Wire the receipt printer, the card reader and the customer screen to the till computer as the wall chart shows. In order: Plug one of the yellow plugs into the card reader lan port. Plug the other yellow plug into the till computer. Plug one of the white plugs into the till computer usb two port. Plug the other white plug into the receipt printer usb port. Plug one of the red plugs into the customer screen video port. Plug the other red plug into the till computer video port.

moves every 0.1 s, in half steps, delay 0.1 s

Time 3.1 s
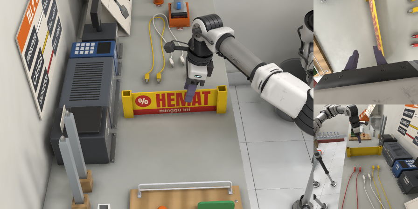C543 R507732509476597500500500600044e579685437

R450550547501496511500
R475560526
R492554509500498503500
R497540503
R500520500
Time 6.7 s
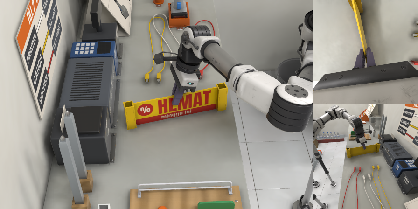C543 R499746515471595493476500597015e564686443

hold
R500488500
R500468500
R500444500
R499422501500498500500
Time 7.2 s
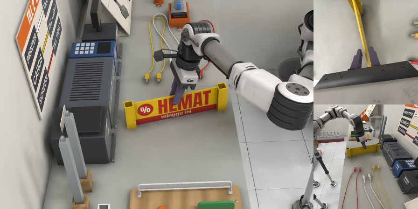C543 R499742515471595493476500597022e565685443

R494424513503490500500
R487446529507478501500
R482472541510468504500e465484528
R480488544512464505500e453510525
R480496544510464506500e450516526
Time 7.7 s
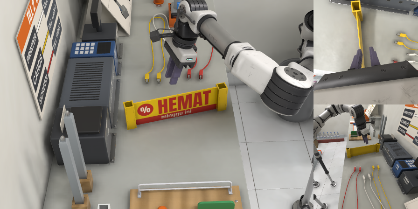C543 R497728521471595493459494591022e562677448

R480500544510464506500
R480502544510466506500
R480500544509466508500
R480500544509464508500
R480500544509464511500e464498535
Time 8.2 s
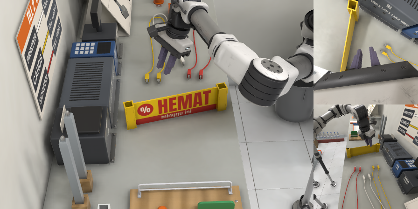C543 R491728533467594492433483572022e550677455

R480498544509464511500e457516536
R481500542508466509500e455518538
R481500542506466511500e461502543
R480500541506464511500
R481498542505464512500
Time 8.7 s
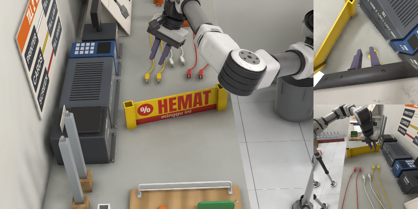C543 R485728545462591486414471543022e538678468

R480498541505464512500
R481498542503466511500
R480498541503466511500
R480500541502464513500
R481508539501464514500
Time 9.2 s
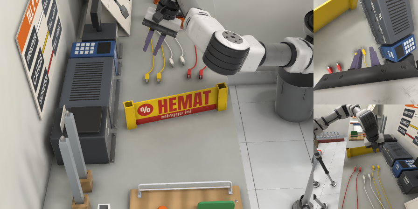C543 R480727555459588477409461515022e532675480

R484532536501470511500
R487566526500478508500
R492584515500488506500
R497582506
R501564501
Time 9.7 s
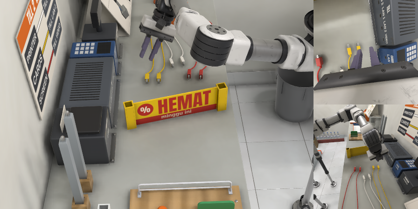C543 R477741562458585468411454496022e524678494

R501546501
R501528499
hold
R500502500
hold
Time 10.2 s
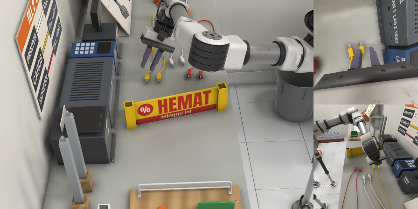C543 R477750562457585469411454496022e523683494

hold
hold
R501510499500502500497
R504520498500504500500e498516490
R507528498501504499500
R507530498501506499500
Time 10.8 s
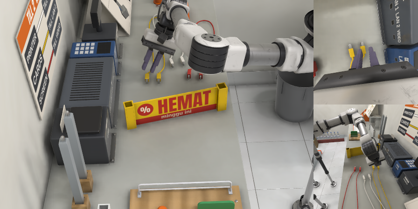C543 R478753562457585470411454498019e522685493

R505528497500506500500
R504524498
R501522496500502500500
R497520492
R497516492
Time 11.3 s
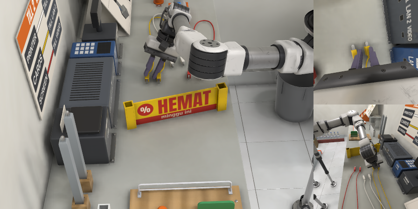C543 R479759561455585472411454501020e522688492

hold
hold
R493510493
R490504494
R487504494
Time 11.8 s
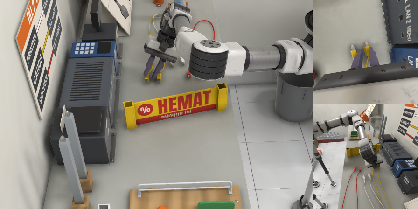C543 R478759561455585472411453501020e522688491

R488506495
R491504495
R493504496
hold
R496502502
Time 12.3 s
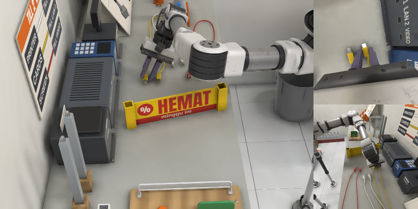C543 R476759560456585471411454501019e522689491

R496502502500500494500
R494504500499500489500
R496504499499500486500
R497504500501500484500
R499504501499500489500
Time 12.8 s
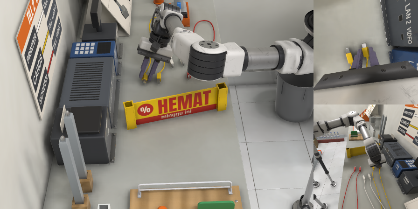C543 R475760560463588471408462501019e521689492

R499504501500500494497
hold
hold
hold
hold
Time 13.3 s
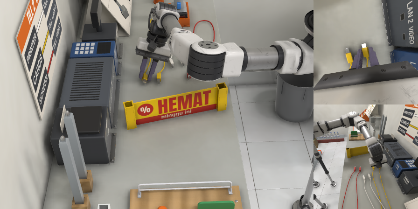C543 R475760561467590471406466501017e521690493

hold
hold
R500502500501500501497
hold
hold
hold
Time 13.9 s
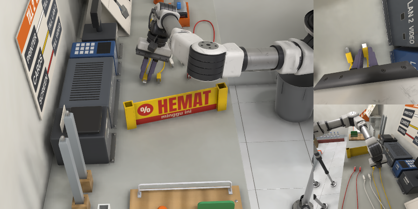C543 R475760561467590472406465501015e521690493

R499502499498500493500
R499502499499500480500
R499504499498500472500
R500504500500500467500
R499506501500500467500
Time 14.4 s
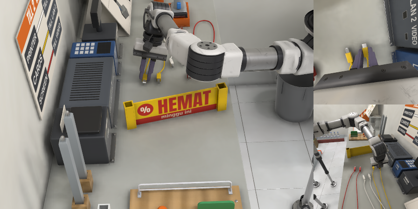C543 R475760560478593471403477501015e520692494

R499506501500500467500
R499506501499500475500
hold
hold
R500504500
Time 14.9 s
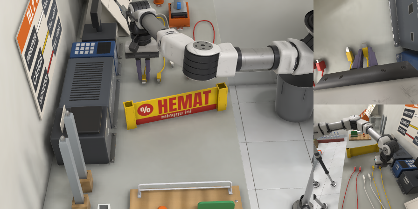C543 R475761561500596471400501501015e518695500

hold
R500494500500500500492
R500474500500500500492
R497448500500506500492
R497426503499514501500
R495432506499522501500
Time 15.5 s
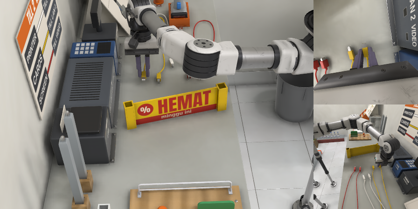C543 R474755561500596471400501503015e519692499

R493458507497530500500
R492482509499536499500
R494494510500538500500
R494498510499538501500
R492500512499536501500
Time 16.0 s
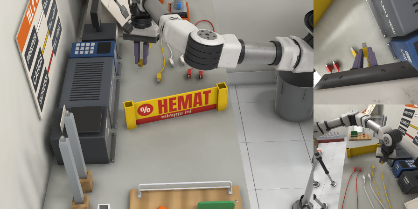C543 R473745563490595471406500533015e520686500

R492502512499536501500
R492500512499538501500
R494500510499538501500
R494500510499536501500
R494500510500536500500
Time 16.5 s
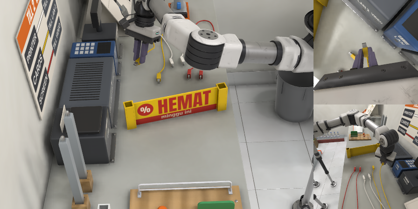C543 R471745566480595474420500561015e520686499

R494500513500538500500
R494500513499538501500
R494500513499536501500
R492500512499536501500
R494500510499536501500
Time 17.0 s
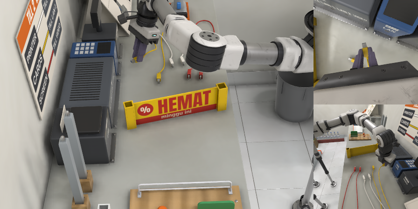C543 R469745569471594482448500585015e521686496

R494500513501538501500
R495500514501538501500
R494500513500536503500
R492504512499536501500e501514487
R485510511500534500500
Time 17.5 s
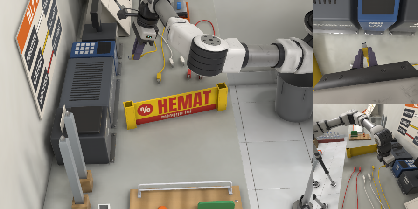C543 R467745572466593492476500597015e522686493

R475518510501528501500
R471520506501518501500
R473522503500510500500
R480516501
hold
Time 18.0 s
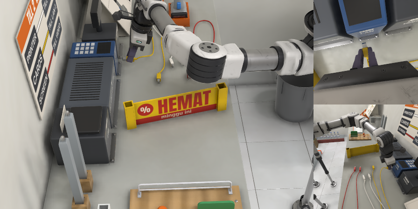C543 R461749574464593499497500600015e521691493

hold
R500500500
hold
R497500503
R494500510
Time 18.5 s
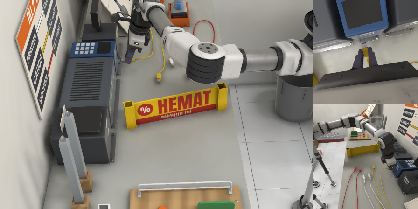C543 R460751574464593499498500600015e521692493

R491500516
R490500518499500499500
R489498512
R488498505
R489500501
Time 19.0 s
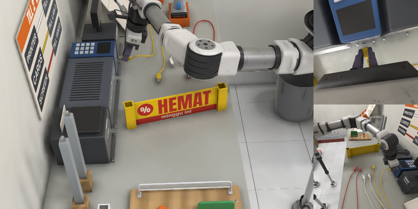C543 R457750577465594499498500600015e519692498

R489500501
R489500501
R487500499
R484498499
R484498499501500501500
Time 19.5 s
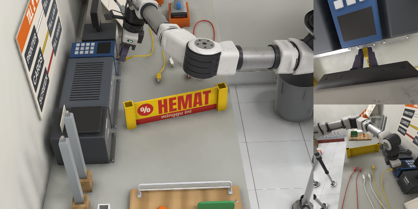C543 R455751577465594499498501600015e519693499

R484498499
R479498500
R479498500
hold
hold
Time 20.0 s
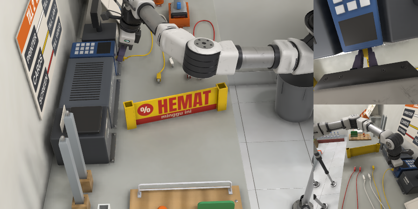C543 R453750577467594499498500600015e519693500

hold
R496498499
R501498499
R503498500
hold
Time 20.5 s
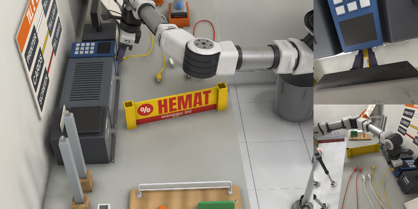C543 R453751577465594500498500600015e519693500

hold
R503498500500500500510
R503498500500500500508
hold
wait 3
R504490498
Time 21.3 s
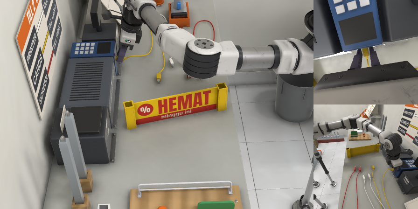C543 R453750578465594500498500600023e519693499

R514470499
R527454497501492499500
R538448496504482498500
R538460494508472500500
R532482491510466501500
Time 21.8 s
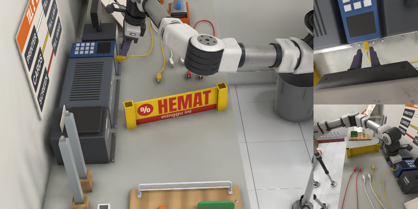C543 R458742577465594499492498600023e520688497

R525498487510464501500
R523504489510464501500
R523504489511462502500
R521504489511462502500
R521504489510462504500e502504489
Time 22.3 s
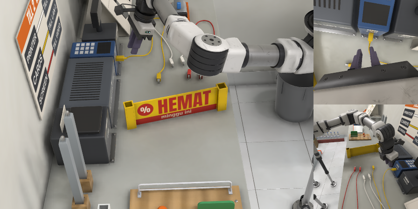C543 R466740574464593497461488591023e522686493

R523504489509462505500
R523504489509462505500
R522504487509462505500
R522504487510464506500
R522504487509464508500
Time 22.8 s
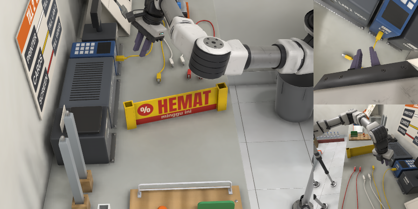C543 R472741571462592492433478571023e523686490

R522504487508462509500
R522504487506462508500
R522502487506462508500
R522502487506462508500
R522504487505462510500
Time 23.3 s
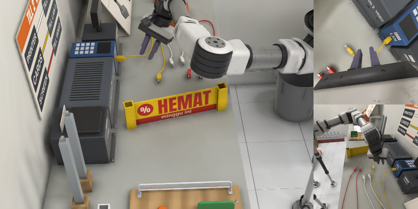C543 R477742568459590485415468542023e524684489

R520504486505462510500
R523504486503464511500
R525508484503464511500e496504510
R526518486502466510500
R526534486502472507500
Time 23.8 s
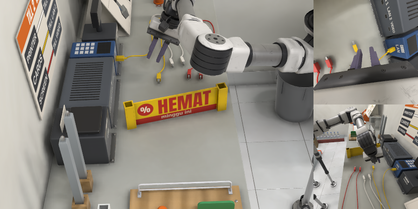C543 R483743564457587475410458511023e524683491

R523540489500482506500
R518538492500490503500
R510526495
R504512498
hold
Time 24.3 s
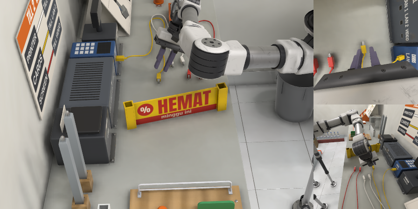C543 R489752562458585469411454496023e522687491

R500500500
hold
R500504500500502500496
R501510501500506500500
R503516503500508500500
R503518503500508500500
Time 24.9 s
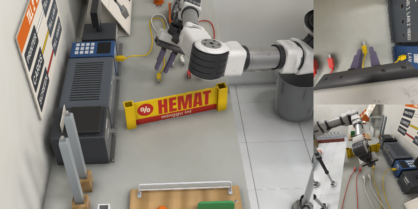C543 R489754562457585470411455499019e522688491

R503516503500508500500
R501516501500508500500
R501516499500506500500
R497518495
R494516495
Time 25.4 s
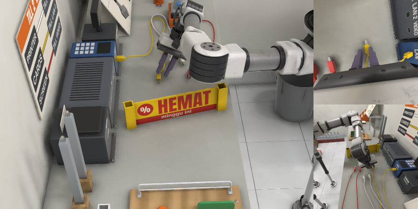C543 R489758562455585473411454505019e522690490

R493508496
R491506498
R490506499
R490506499
R490506499
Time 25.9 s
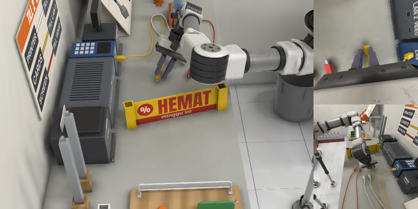C543 R488758562454585473411454505019e522690490

R493506499
R496508499
R499508499498500496500
R499508499500500492500
R496504502499500486500
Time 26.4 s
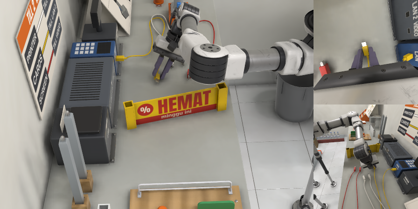C543 R486759562455585473411455505018e522690490

R496506502499500483500
R496506502499500486500
R497504500500500492500
hold
hold
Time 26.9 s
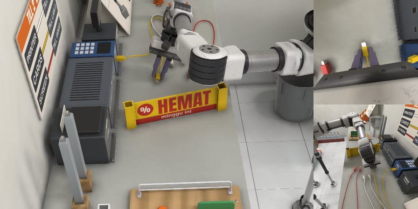C543 R486760562466590472406466505019e522691491

R497502500501500501497
R497502500501500501496
hold
R500502500
R500502500499500499500
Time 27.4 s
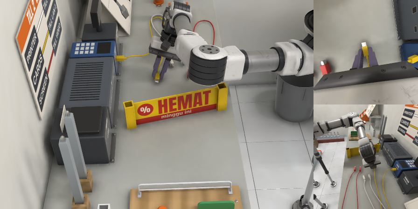C543 R485760562465590472406465505016e522692490

R500504500498500487500
R500504500499500475500
R499506501500500467500
R499506501498500466500
R499506501497500468500
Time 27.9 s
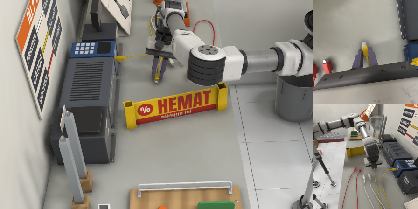C543 R485760562479594472402480505016e521693492

R500506500497500470500
R500506500500500482500
R500504500501500493500
R500504500
hold
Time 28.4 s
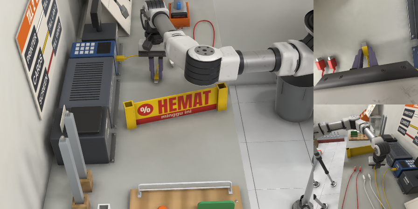C543 R485761562498596471400500505016e519696496

R500500500500500500492
R500482500500500500492e504478498
R499458499500502500492e508454500
R497434492500512500500e512446495
R491426484499520499500
R487446475499530499500
